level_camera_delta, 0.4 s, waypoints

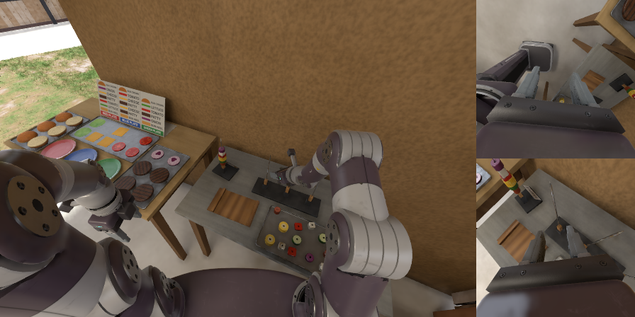R 177 670 536, -29 71 65, 91 -1 42, 43. L -308 526 226, 0 100 0, 10 0 99, 60. Base. Camera 908, 0 73 68, 100 0 0

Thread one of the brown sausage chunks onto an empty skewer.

R520651433500500500500 L500500500 B500500500
